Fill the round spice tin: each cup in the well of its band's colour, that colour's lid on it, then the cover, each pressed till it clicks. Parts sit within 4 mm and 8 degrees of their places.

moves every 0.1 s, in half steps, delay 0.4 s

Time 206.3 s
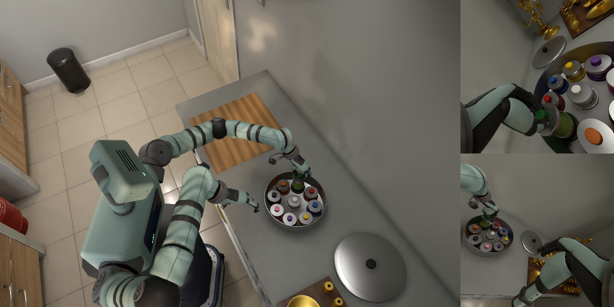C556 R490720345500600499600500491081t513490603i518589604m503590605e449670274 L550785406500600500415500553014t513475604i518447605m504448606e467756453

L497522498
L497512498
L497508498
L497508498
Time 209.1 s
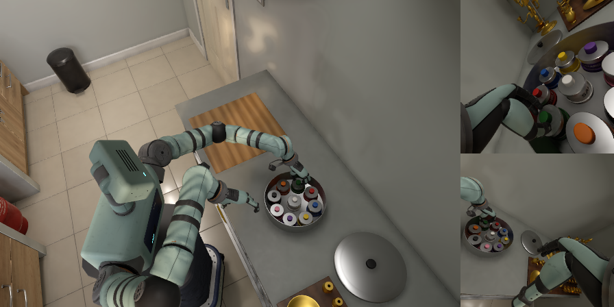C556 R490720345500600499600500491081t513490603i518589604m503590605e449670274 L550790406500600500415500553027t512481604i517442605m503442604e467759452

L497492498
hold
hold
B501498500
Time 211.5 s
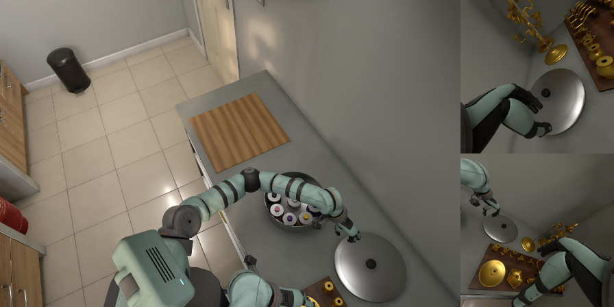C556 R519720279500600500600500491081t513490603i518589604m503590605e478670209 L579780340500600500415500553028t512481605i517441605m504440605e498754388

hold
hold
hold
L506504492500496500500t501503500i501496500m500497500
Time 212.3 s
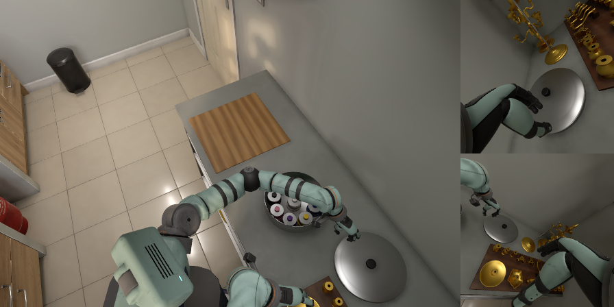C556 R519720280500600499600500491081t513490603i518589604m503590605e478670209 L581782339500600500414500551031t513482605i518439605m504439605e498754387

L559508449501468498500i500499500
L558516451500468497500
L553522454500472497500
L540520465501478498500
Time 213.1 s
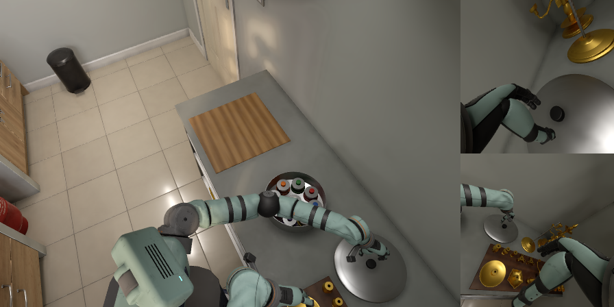C556 R520720280500600499600500491081t513490603i518589604m503590605e478670209 L603789322499600500401499516049t512491605i518430605m504430605e513752358

hold
L497520498
L500542497t500498500i500503500m500503500
L500550497i500502500m500501500
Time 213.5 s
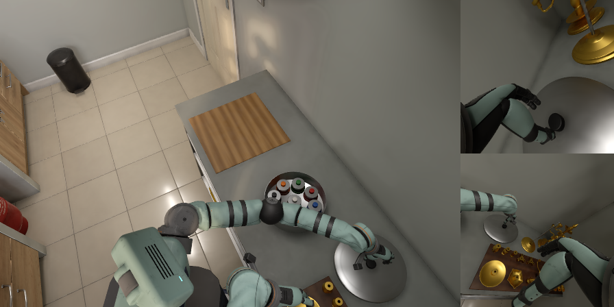C556 R519720280500600499600500491081t513490603i518589604m503590605e478670209 L605791321500600500401500513049t512491605i518430605m504430605e514751354

L497550498t501490499i500506499m500503499
L497536498t500496500i500504500m500504500
L497516500t500493500i500508500m500510500
L496504499t500497500i500511500m500511500
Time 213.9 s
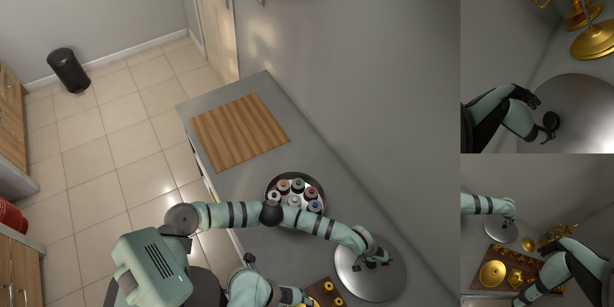C556 R519720280500600500600500491081t513490603i518589604m503590605e478670209 L605799320500600500401500513046t512490605i518432605m504431605e514754352

Lt500501500i500512500m500512500
Lt500496499i500501499m500500499
Lt501484497i500505498m500500499
Lt502473492i500509496m500502498
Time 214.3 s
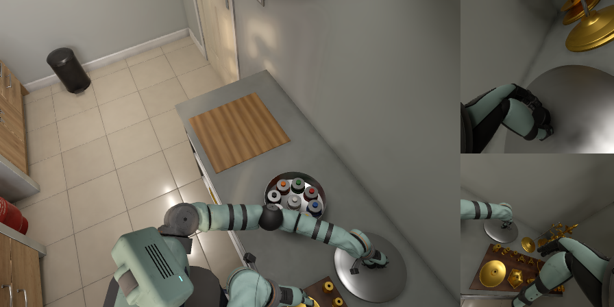C556 R519720280500600500600500491081t513490603i518589604m503590605e478670209 L605805320500600500401500513030t513484605i518442605m504441605e513756351

Lt502473492i499513496m500506498
Lt502474492i499517495m500510497
Li499518495
hold
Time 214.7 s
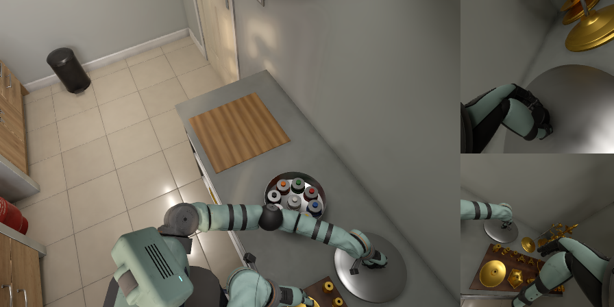C556 R519720280500600500600500491081t513490603i518589604m503590605e478670209 L605805320500600500401500513027t513481604i518441605m504441605e513756351

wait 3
L494494498
L493494500
hold
L496494499
hold
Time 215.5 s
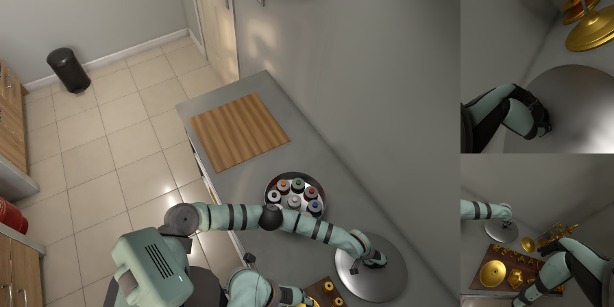C556 R519720280500600500600500491081t513490603i518589604m503590605e478670209 L605805320500600500401500513026t512481604i517442605m503442605e513756351

hold
L496478499
L496458499
L493432503
L488410506500502500500
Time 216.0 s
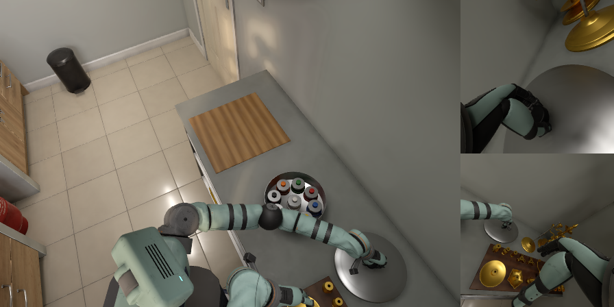C556 R519720280500600500600500491081t513490603i518589604m503590605e478670209 L605804320500600500401500513026t512481604i518442605m503442605e513756351

L476406520500508500500
L461414536500514500500
L447436553500520500500e477490582
L437458566500526500500
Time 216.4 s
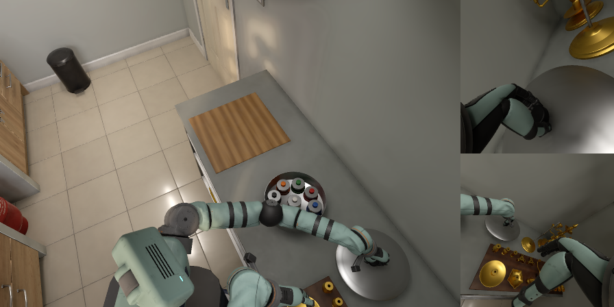C556 R520720280500600500600500491081t513490603i518589604m503590605e478670209 L604792321500600500401500513026t512481604i518442605m503442605e513753355

L430480573499528502500
L428492576499530502500
L428496576500530503500
L427496573502528501500
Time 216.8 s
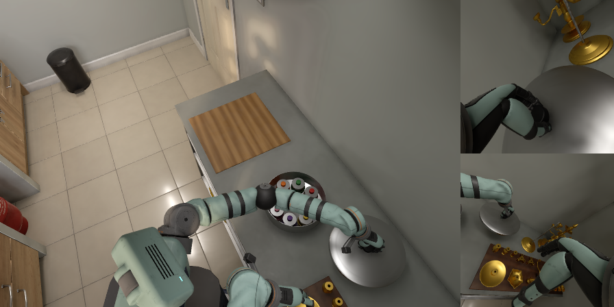C556 R519720280500600500600500491081t513490603i518589604m503590605e478670209 L594778332501600500404501528026t512481604i517443605m503442605e508751374

L427496573500528500500
L427498573499530502500
L427498573500530503500
L429498574500528503500
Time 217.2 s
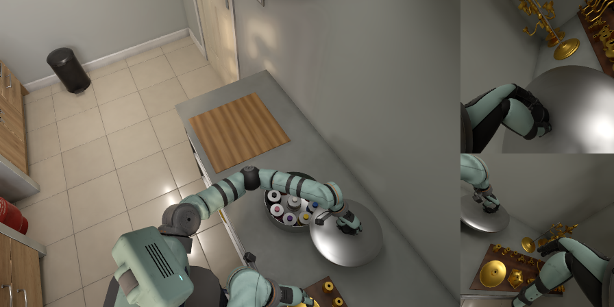C556 R520720280500600500600500491081t513490603i518589604m503590605e478670209 L576778350501600500414501550026t512481604i517443605m503442605e494752392

L429496574502528501500
L427496573500530500500e437494536
L428498572499528502500
L435498569500526503500
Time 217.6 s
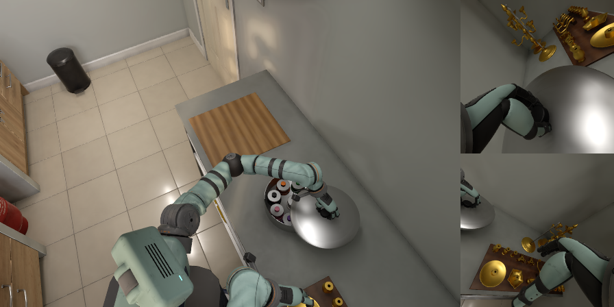C556 R519720280500600500600500491081t513490603i518589604m503590605e478670209 L562778365500600500425500566026t512481604i517443605m503442605e479750405

L450496552502520501500
L463496535502514501500
R498498496 L480496518502508501500
Li499511496m501510496
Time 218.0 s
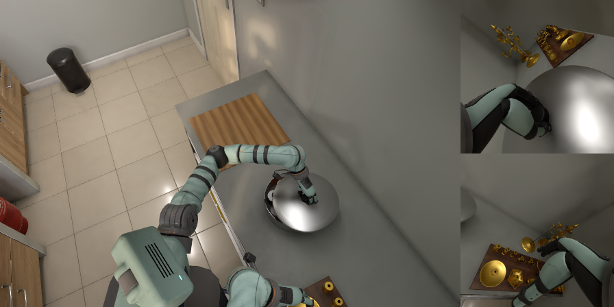C556 R519720280500600500600500491081t513490603i518589604m503590605e478670209 L547778381500600500441501581025t513480604i518444605m503442605e465748412

hold
hold
L496494499
hold
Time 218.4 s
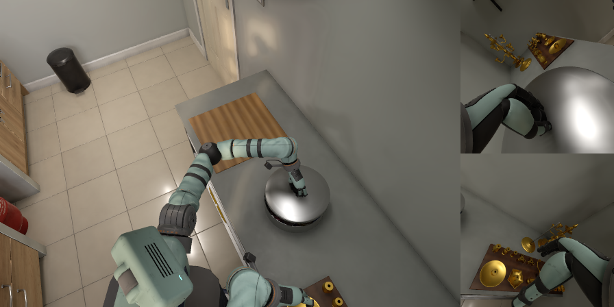C556 R519720280500600499600500491081t513490603i518589604m503590605e478670209 L543778385500600500447500585023t514480604i517446605m503442605e461747414

L496500499499500502500
L498510499497500508500
L500518500497500508500
L498524499498500503500
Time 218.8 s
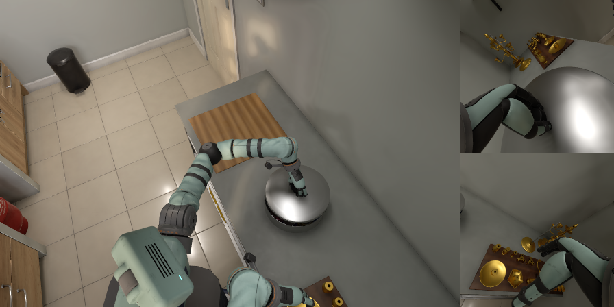C556 R519720280500600499600500491081t513490603i518589604m503590605e478670209 L542778386500600500446500584023t514479604i517446605m503442605e461747414

L497522498
L497514498
L496510499t500476492m501511496
L497512498
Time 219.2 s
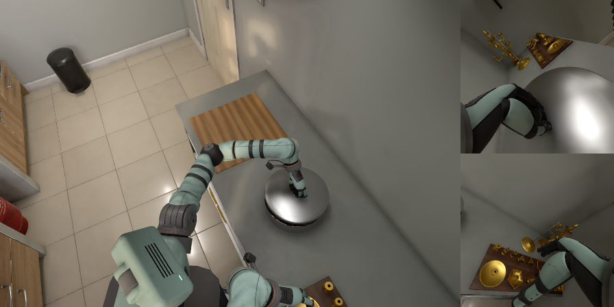C556 R520720280500600499600500491081t513490603i518589604m503590605e478670209 L543783386496600498446499584023t514479604i517446605m503442605e462749413

L497512498
L497514498
L498516499
Lt502475491i500512496m501507498
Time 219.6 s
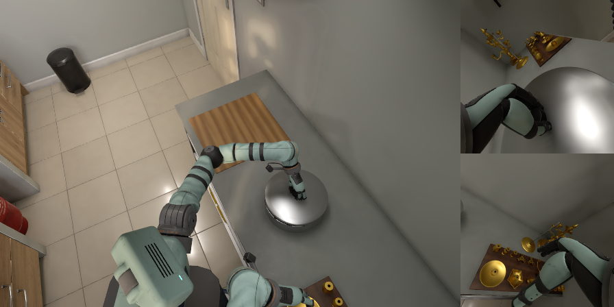C556 R519720280500600499600500491081t513490603i518589604m503590605e478670209 L542787386496600497446500584023t513480604i517447604m503442605e462752413

hold
hold
hold
L496504499
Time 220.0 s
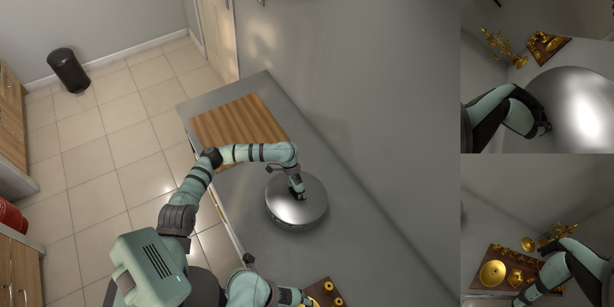C556 R519720280500600500600500491081t513490603i518589604m503590605e478670209 L542787386496600497446500584023t513480604i517447604m503443604e463752412

L496492499
L496490495
L496492492
L495500494
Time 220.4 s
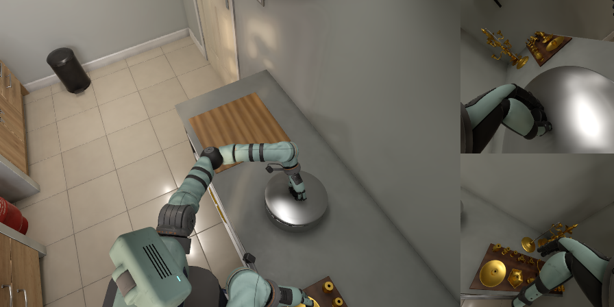C556 R519720280500600500600500491081t513490603i518589604m503590605e479670209 L542787386496600497446500584023t514480604i518447604m504442604e462752412

L495506496
L497508498m500509497
L498512499
L500512500
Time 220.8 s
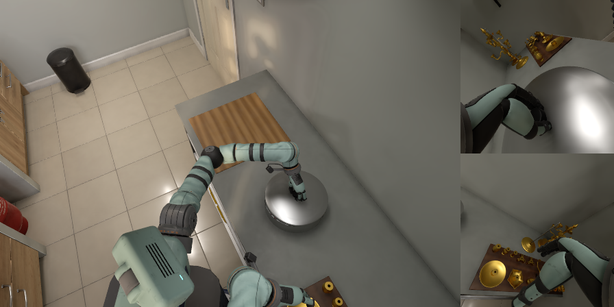C556 R519720280500600499600500491081t513490603i518589604m503590605e478670209 L542787385496600498446500584023t514479604i518446604m504442605e462752413

hold
hold
hold
L502510501
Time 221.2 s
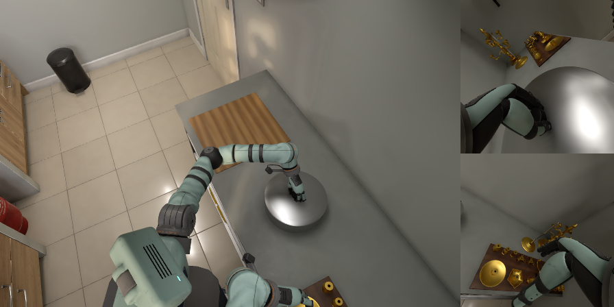C556 R519720280500600500600500491081t513490603i518589604m503590605e478670209 L542789385496600498447499585023t514479604i518447605m504442604e462752412

L502518501
L502528501
L502536501
hold
hold
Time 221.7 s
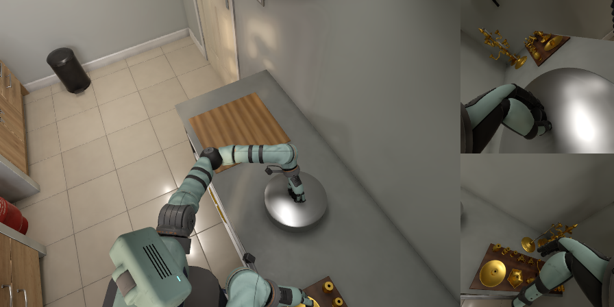C556 R519720280500600500600500491081t513490603i518589604m503590605e478670209 L542789385496600498447500585023t514479604i518447605m504442604e462753412

hold
hold
L502526504t501480495i499508497m500505499
L504516505t500493499i500503499m500502500
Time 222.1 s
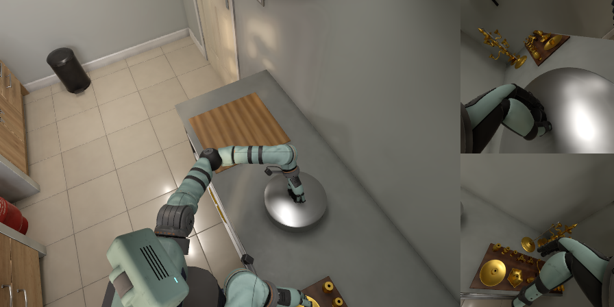C556 R518720279500600500600500491081t513490603i518589604m503590605e479670209 L542789384496600499447499584023t514480604i518447604m503443604e462753412

L504508505t500501500i500499500m500499500
L502502504t500502500i500499500
L502500504t499502500i500498500m500498500
L502498501t499503500i500497500m500497500
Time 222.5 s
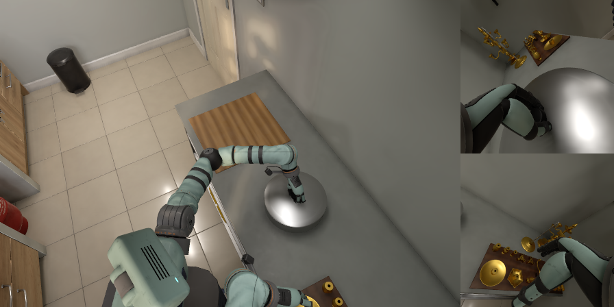C556 R519720279500600500600500491081t513490603i518589604m503590605e479670209 L542789384496600499447499585023t514481604i518447604m504443604e462753412

L500496503t498507500i499492501m500493501
L499492502t497505500i499492500m500493501
L498480499t498509500i499486500m500487501
L497462498t499511501i500485501m500486501
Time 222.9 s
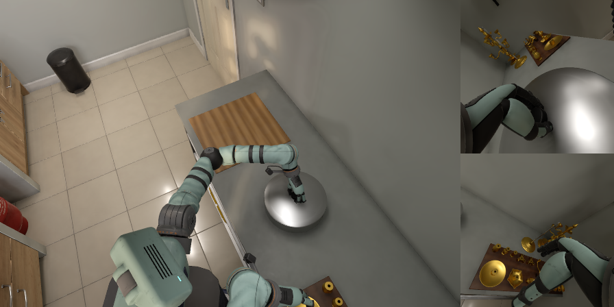C556 R519720280500600499600500491081t513490603i518589604m503590605e478670209 L542789385496600498447499585029t515483604i518444604m504440604e462753412

L494438495i500488501m500490501
L489420495m500497500
L473416490
L454420482e471454513
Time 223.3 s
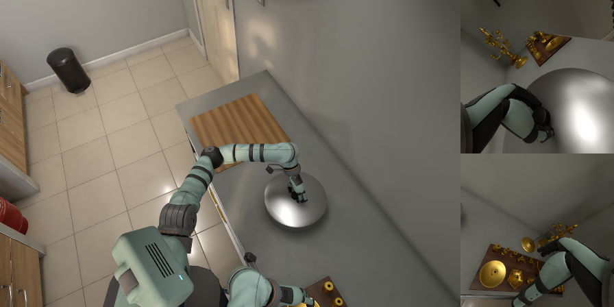C556 R520720280500600499600500491081t513490603i518589604m503590605e478670209 L542785385496600498447499585050t513492604i517430605m504428605e462750413

L437436474
L428456473
L438474477
L456486483
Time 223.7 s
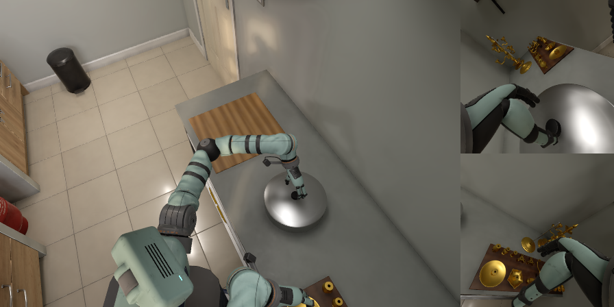C556 R520720280500600500600500491081t513490603i518589604m503590605e478670209 L535766382496600498446500584061t513498605i518424606m504424605e458739416

L477494491
hold
hold
hold
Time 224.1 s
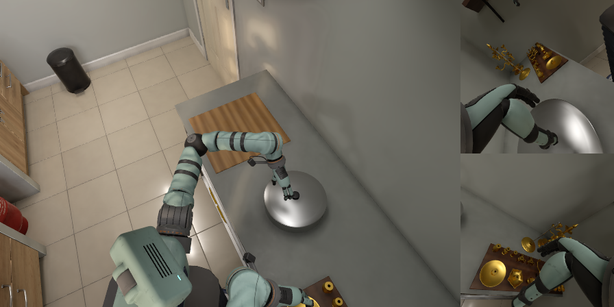C556 R519720280500600500600500491081t513490603i518589604m503590605e478670209 L524762378496600498446500584061t513498605i518424606m504424605e448737418

hold
hold
hold
L498498496
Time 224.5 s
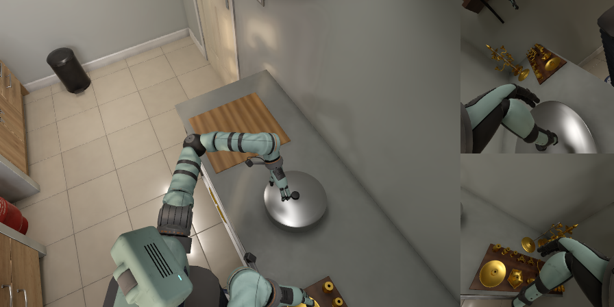C556 R520720280500600499600500491081t513490603i518589604m503590605e478670209 L524762378496600498446500584061t513498605i518424606m504424605e448737418

hold
hold
hold
hold
hold
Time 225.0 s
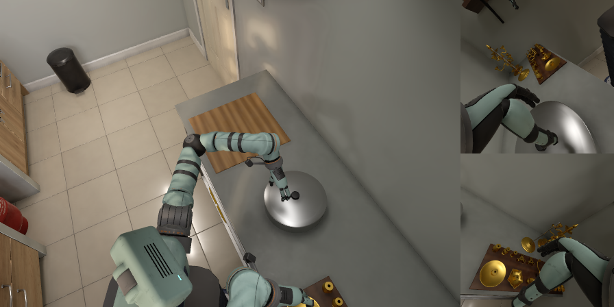C556 R519720280500600499600500491081t513490603i518589604m503590605e478670209 L524762378496600498446500584061t513498605i518424606m504424605e448737418

hold
hold
hold
hold
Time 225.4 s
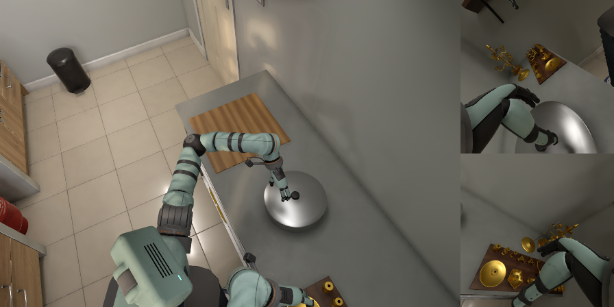C556 R519720280500600499600500491081t513490603i518589604m503590605e478670209 L524762377496600498446500584061t513498605i518424606m504424605e448737418

hold
hold
hold
hold
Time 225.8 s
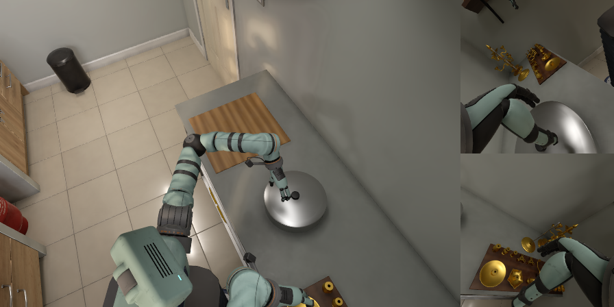C556 R519720280500600499600500491081t513490603i518589604m503590605e478670209 L524762377496600498446500584061t513498605i518424606m504424605e448737418

done
